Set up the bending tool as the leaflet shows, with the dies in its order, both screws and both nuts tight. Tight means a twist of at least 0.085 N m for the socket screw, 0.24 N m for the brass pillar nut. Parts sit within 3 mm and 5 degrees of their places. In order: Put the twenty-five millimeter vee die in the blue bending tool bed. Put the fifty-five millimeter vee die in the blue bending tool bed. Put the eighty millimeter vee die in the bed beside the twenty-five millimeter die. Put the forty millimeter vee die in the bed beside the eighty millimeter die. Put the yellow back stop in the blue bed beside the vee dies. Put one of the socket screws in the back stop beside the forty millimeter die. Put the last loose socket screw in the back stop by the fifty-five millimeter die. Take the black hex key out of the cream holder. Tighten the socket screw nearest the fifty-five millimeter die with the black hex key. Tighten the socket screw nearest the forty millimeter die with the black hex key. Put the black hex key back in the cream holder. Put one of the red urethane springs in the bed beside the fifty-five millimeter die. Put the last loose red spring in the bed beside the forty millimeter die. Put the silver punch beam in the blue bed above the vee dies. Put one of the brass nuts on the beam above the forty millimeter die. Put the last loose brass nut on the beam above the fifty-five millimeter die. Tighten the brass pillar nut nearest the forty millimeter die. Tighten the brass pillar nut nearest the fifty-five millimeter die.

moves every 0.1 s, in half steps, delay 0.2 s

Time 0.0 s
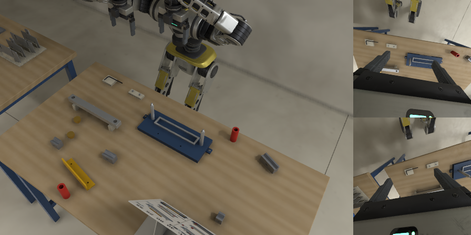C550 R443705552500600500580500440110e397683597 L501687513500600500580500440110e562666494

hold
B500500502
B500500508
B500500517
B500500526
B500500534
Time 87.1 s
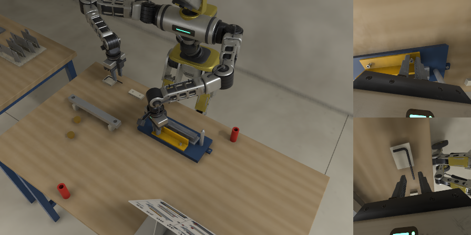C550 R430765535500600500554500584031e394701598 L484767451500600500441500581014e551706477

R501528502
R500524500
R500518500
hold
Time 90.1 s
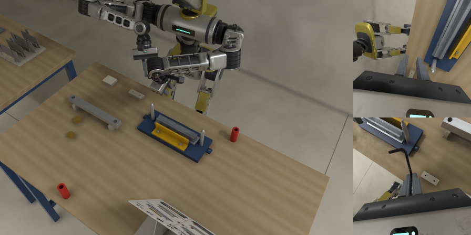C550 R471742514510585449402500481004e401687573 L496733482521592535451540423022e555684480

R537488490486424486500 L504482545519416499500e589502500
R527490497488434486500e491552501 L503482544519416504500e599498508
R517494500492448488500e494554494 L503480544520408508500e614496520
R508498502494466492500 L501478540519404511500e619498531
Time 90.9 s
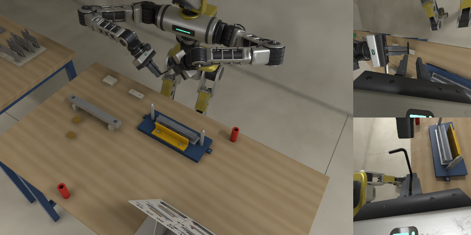C550 R486738511564571470457500410004e397703576 L499723503447575541558567453022e597683485

L499496503502484503500
hold
hold
hold
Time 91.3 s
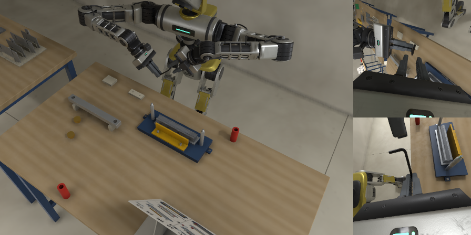C550 R486738511564571470457500410004e397703576 L499722505436571530564571470022e606682491

L495504503
L492510506
L486518507
L480522509
L476524511
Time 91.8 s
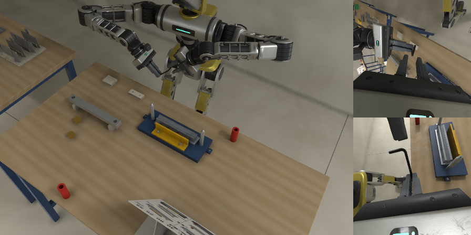C550 R486738511564571470457500410004e397703576 L498723505436571530564571470022e605682490

L479524512
L484518508
L489512505
hold
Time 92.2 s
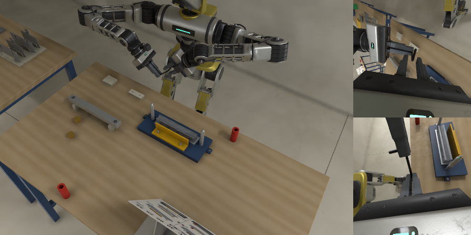C550 R486738511564571470457500410004e397703576 L493728507436571530564571470022e600681487

hold
L500500500
L500500500500502500478
hold
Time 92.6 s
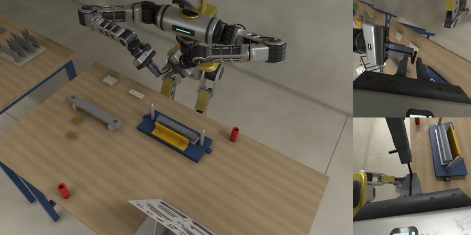C550 R486738511564571470457500410004e397703576 L492730508436571530564571470022e598681487

hold
hold
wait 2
R500500500500500500516
hold
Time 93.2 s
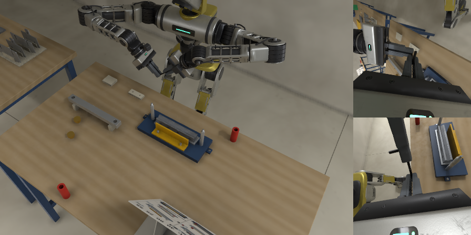C550 R486738511564571470457500410004e397703576 L492730508436571531564571469004e598681487

hold
hold
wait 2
R494494502 L503500498498488497500
R486486507 L506502494497472488500e498448526
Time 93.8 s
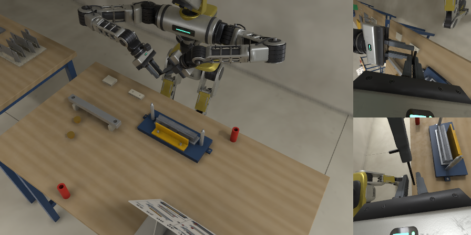C550 R486738511564571470457500410020e397703576 L492730508436571531564571469004e598681487

R470478516502498503500 L509504484495452479500e483414543
R455472526503496508500 L510504469495434472500e465392559
R437472535506492516500 L510504447500420464500e445406551
R422476545509490520500 L505504429505410461500e431448522
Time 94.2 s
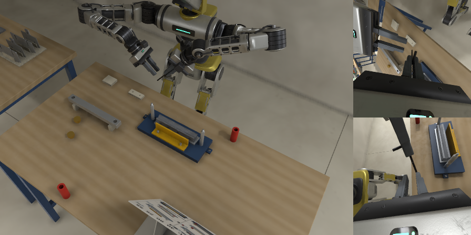C550 R481734514563572471458500409020e396702580 L493730505439579512578562487004e597671492

R409484554511488527500 L497504410510408462500e418474500
R400492560511486531500 L492506399515412466500
R397496562511484531500 L486508396519418471500
R395502563511484531500 L480512395521424474500e407522473
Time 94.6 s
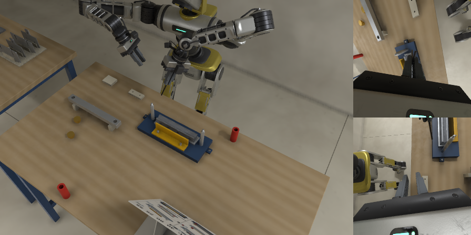C550 R463730524551584480466499406020e394700592 L494731488468593484582536545004e582657498

R393506563511486531500 L476516396523430480500e414546461
R394508561510486532500 L472522401522436485500e421564457
R394514561508486533500 L475530416519448489500e433572461
R395518559508486533500 L481536436516460494500
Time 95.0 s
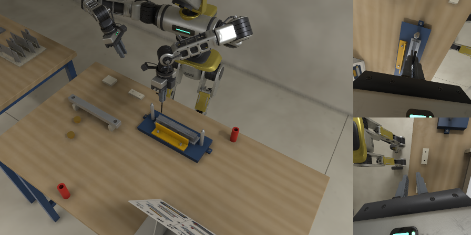C550 R439730538533594492476500403020e395701604 L489734465494599490547512587004e562661492

R404520555508486533500 L487536458511474498500
R417518549506488530500 L492534477504486499500e483542482
R439516534504490524500 L498528489
R461512521503494515500 L499520496
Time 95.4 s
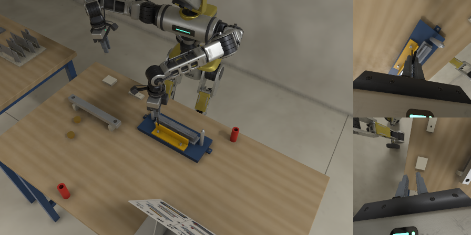C550 R418734551510599498487500401020e396704616 L485741453500600500522500597004e549675486

R481506511501498509500 L500510500
hold
hold
hold
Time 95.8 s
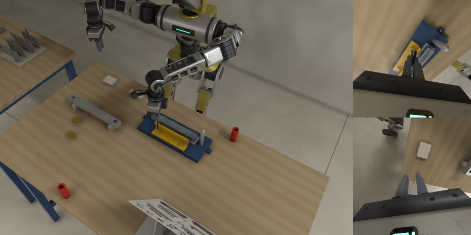C550 R411736555500600500490500400020e398706621 L485745452500600500521500598004e549679484

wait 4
L500508500500498500500
L500514500500494500500
L500516500502494499500
L499516498500494500500
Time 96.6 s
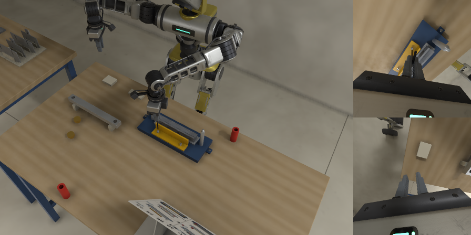C550 R411736555500600500490500400020e398706621 L485745452500600500521500598004e549679484

hold
hold
hold
L500500500
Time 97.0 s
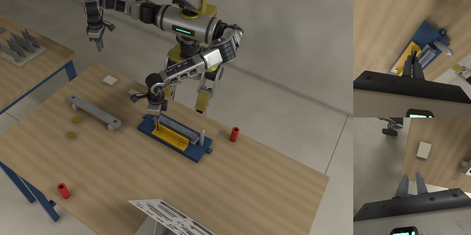C550 R411736555500600500490500400020e398706621 L485749452500600500517500599004e549680483

hold
L500504500
L501506502
L503508501
L502510499502506499500
L500510500502532499500
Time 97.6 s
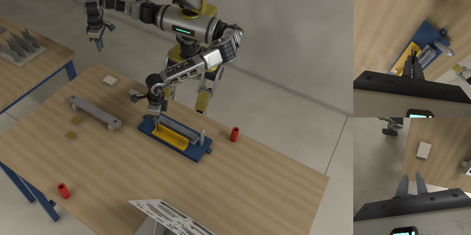C550 R411736555500600500490500400020e398706621 L485749452500600500516501599004e549681483

L501504502500562500500
L501504502500574500500e504508495
L500504500502572499500
L500504500502546499500
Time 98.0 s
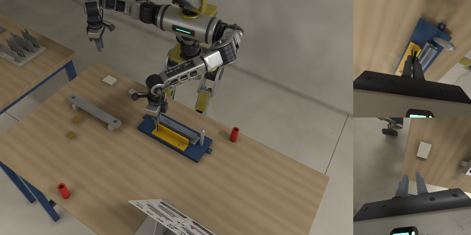C550 R411736555500600500490500400020e398706621 L485750452500600500540501592004e550682482

L501504502500516500500
hold
hold
L500504500502550499500
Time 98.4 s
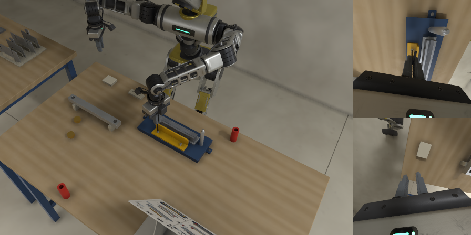C550 R411736555500600500490500400020e398706621 L485750452500600500568500573004e550683482

L500502500502600499500e502512496
L500502500500616500500
L500502500500616500500
L500502500500616500500e504512495
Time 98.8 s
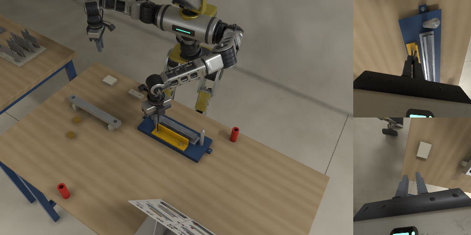C550 R411736555500600500490500400020e398706621 L485750452500600500590500543004e550685481

L500502500500618500500
L500502500500618500500
L500502500500616500500e504512495
L500502500500616500500
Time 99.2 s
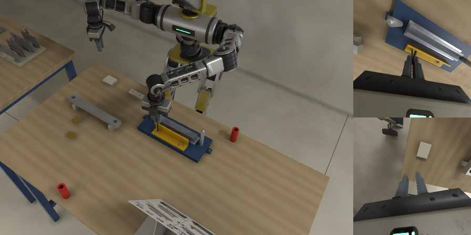C550 R411736555500600500490500400020e398706621 L485750452500600500590500457004e551688480

L500502500500616500500e502510496
L500502500500616500500
L500502500500616500500
L500502500500618500500e498508497
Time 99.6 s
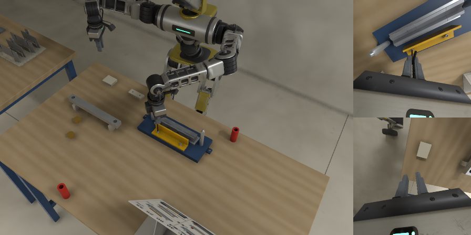C550 R411736555500600500490500400020e398706621 L485750452500600500523500403004e552690479

L500502500502618499500
L500502500500616500500
L500502500500616500500e501508497
L500502500502616499500
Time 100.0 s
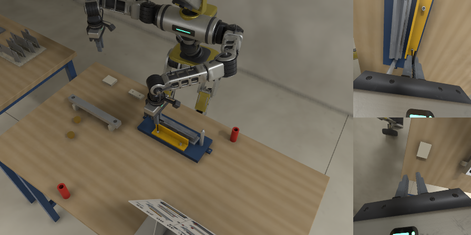C550 R411736555500600500490500400020e398706621 L485750452500600500438500421004e552693478

L498502501502616499500
L498502501500618500500e502508499
L500502500501618502500
L500502500502616499500e503506501
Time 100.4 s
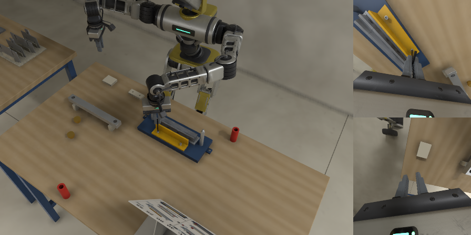C550 R411736555500600500490500400020e398706621 L485750452500600500400500498004e552695478

L498500501502606499500
L501492502500560500500
L501486502500506500500
R500500500 L500486500500454500500
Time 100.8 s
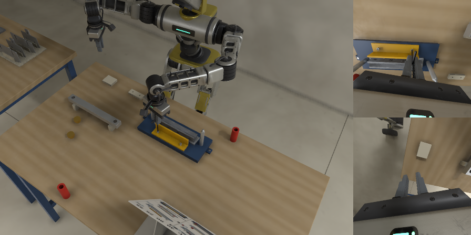C550 R411736555500600500490500400020e398706621 L485750452500600500434500575004e552696478

L500494500500416500500e499488503
L500500500500394500500
L500500500500386500500e499490503
L500500500500384500500
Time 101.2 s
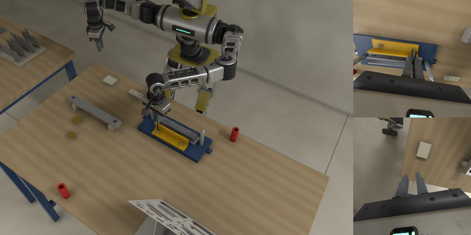C550 R411736555500600500490500400020e398706621 L485748452500600500422500562004e552695478

L500500500500384500500
L500500500500384500500e499490503
L502500499500384500500
L500500500500384500500e498486504
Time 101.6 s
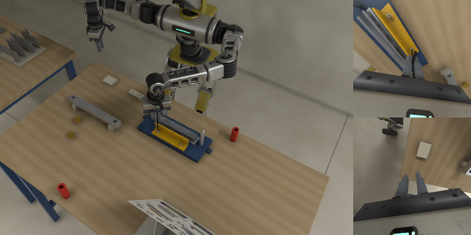C550 R411736555500600500490500400020e398706621 L485748452500600500405500470004e552694478

L500502500500382500500
L500500500500382500500
L501498502500384500500e499490503
L501500502500384500500
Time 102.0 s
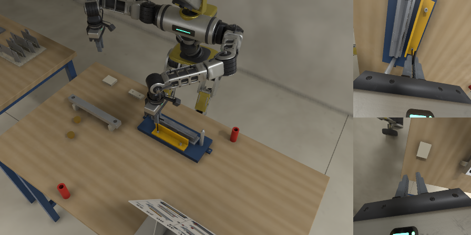C550 R411736555500600500490500400020e398706621 L485748452500600500464500407004e552691479

L498500501500384500500e496486505
L500500500500384500500
L500500500500382500500
L500502500500382500500e496488505
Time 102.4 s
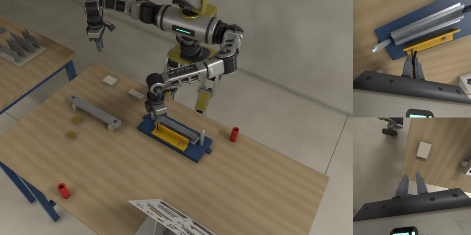C550 R411736555500600500490500400020e398706621 L485748452500600500540500408004e552689480

L498500501500384500500
L500498500498384501500e496484505
L500500500500384500500
L500500500500384500500e493486507
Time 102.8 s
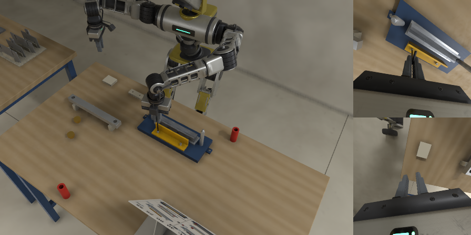C550 R411736555500600500490500400020e398706621 L485748452500600500599500485004e551686481

L499500498500384500500
L500500500500390500500e496484508
L500500500500404500500
L500500500498442501500
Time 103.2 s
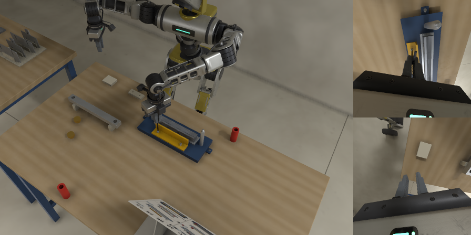C550 R410736555500600500490500400020e398707621 L485748452500600500574500567004e550683482

hold
L500500500500498500500
hold
hold
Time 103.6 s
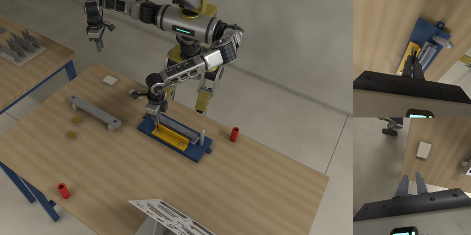C550 R411736555500600500490500400020e398706621 L485749452500600500536500593004e549681483

L500502500
L499506498
L499508498
L500508500500508500500
L500506500500542500500
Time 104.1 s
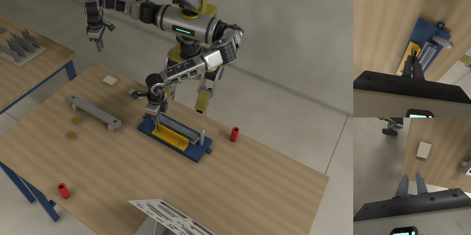C550 R411736555500600500490500400020e398706621 L485749452500600500536500593004e549682483

L500504500500572500500e502508496
L500502500500554500500
L500502500500520500500
hold
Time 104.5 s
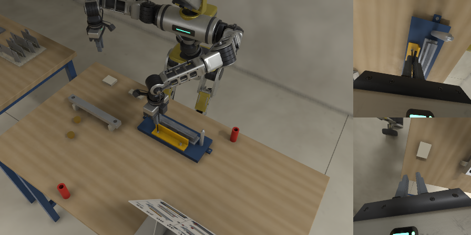C550 R411736555500600500490500400020e398706621 L485750452500600500562500579004e549683482

hold
L500502500500550500500
L500502500500600500500
L500502500501616502500e506512494
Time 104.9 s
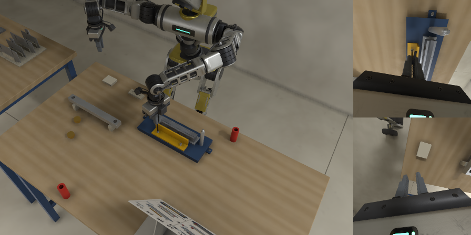C550 R411736555500600500490500400020e398706621 L485750452500600500568500573004e549683482

L500502500500616500500
L500502500500616500500
L500502500500616500500e503512493
R500500500 L500502500500616500500
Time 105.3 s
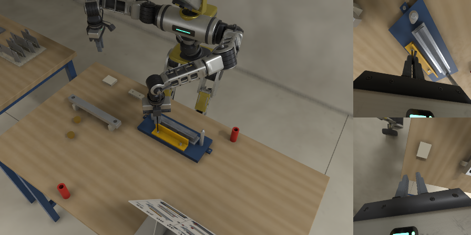C550 R411736555500600500490500400020e398707621 L485750452500600500600500500004e551686481

L500502500500618500500
L499502498500618500500e502512496
L499502498500616500500
L500502500500616500500
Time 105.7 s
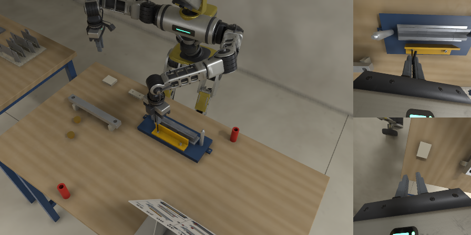C550 R411736555500600500490500400020e398706621 L485750452500600500563500422004e552689479

L500502500500616500500e503508498
L499502498500616500500
L499502498500616500500
L500502500500618500500e501508497
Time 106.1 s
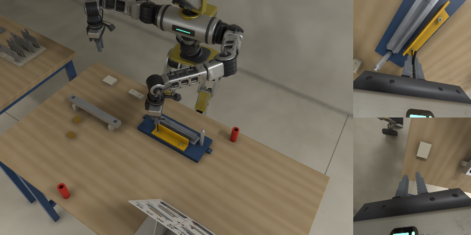C550 R411736555500600500490500400020e398706621 L485750452500600500490500401004e552692479

L500502500501618502500
L498502501500616500500
L498502501500616500500e499506498
L498502501500616500500
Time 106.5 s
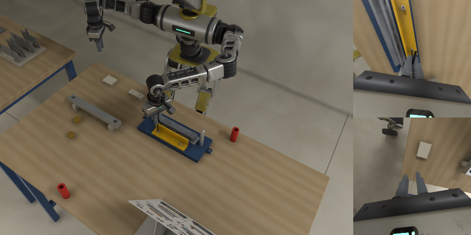C550 R411736555500600500490500400020e398707621 L485750452500600500410500456004e552694478

L500502500502616499500
L500502500502618499500e499508498
L500500500501608502500
L500492500501560502500
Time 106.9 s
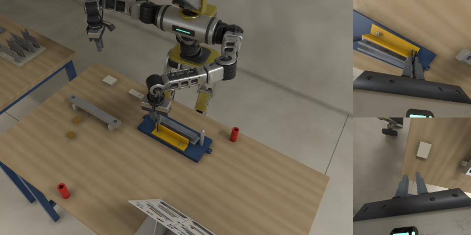C550 R411736555500600500490500400020e398707621 L485750452500600499409501542004e552696478

L500486500500504500500
L498486501500452500500e495484503
L498494501500416500500e498486504
L502500499500396500500
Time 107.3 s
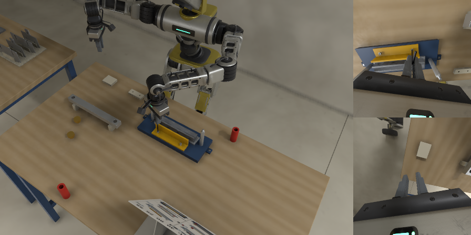C550 R411736555500600500490500400020e398706621 L485749451500600500437500578004e553696477

L502500499500388500500
L500500500500384500500e497488502
L500500500500384500500
L501500502500384500500
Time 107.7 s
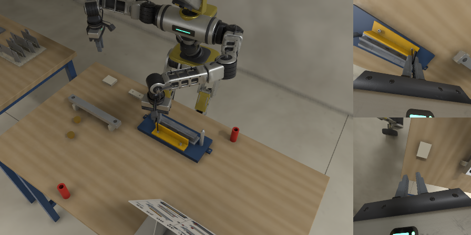C550 R411736555500600500490500400020e398707621 L485748452500600500401500514004e553694478

L500500500500382500500e499492503
L500500500500382500500
L500500500500384500500e498488504
L500500500501384502500
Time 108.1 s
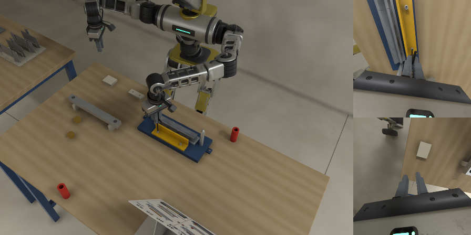C550 R411736555500600500490500400020e398706621 L485749452500600500420500440004e552692478

L500500500501384502500
L501500502500384500500e498488504
L500500500500382500500
L498500501500382500500e494484506
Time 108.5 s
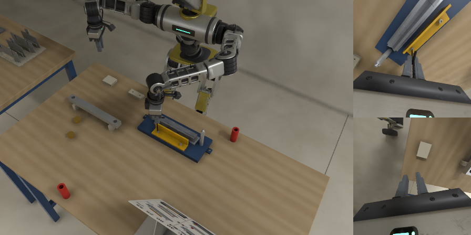C550 R411736555500600500490500400020e398706621 L485748452500600500507500400004e552691479

L500500500500384500500
L500500500500384500500
L500502500501384502500e496488505
L500500500501384502500
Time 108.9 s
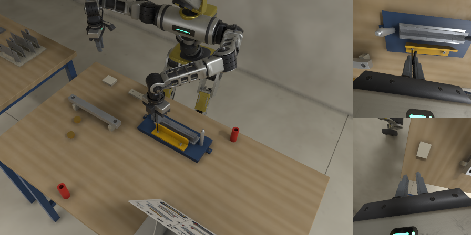C550 R410736555500600500490500400020e398706621 L485748452500600499582500443004e551687480

L500498500500382500500
L500500500500382500500e493484507
L500500500500384500500
L500500500500392500500
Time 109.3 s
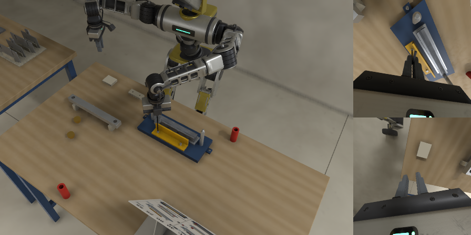C550 R411736555500600500490500400020e398707621 L485749452500600500596500529004e550685481

L499500498500406500500e493486507
L499500498500442500500
hold
hold
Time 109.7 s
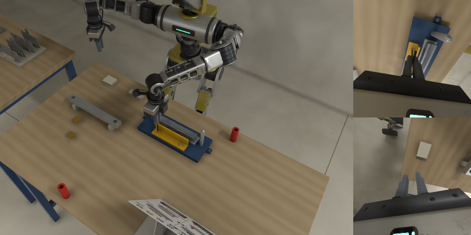C550 R411736555500600500490500400020e398706621 L485749452500600500544500590004e549682483

L501500502500500500500
hold
hold
L499502498
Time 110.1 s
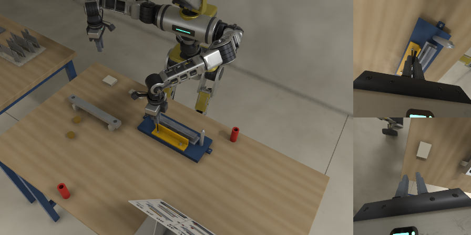C550 R411736555500600500490500400020e398706621 L485749452500600500536500593004e549681483

L499506498
L500508500
L501508502500508500500
L500506500500542500500
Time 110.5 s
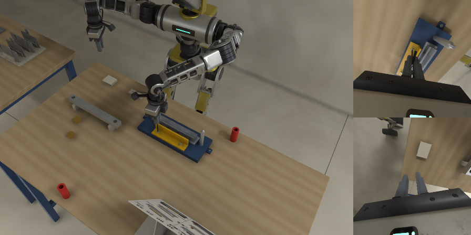C550 R411736555500600500490500400020e398706621 L485750452500600500536500593004e549682483

L500504500500572500500
L500502500500554500500
L500502500500520500500
hold
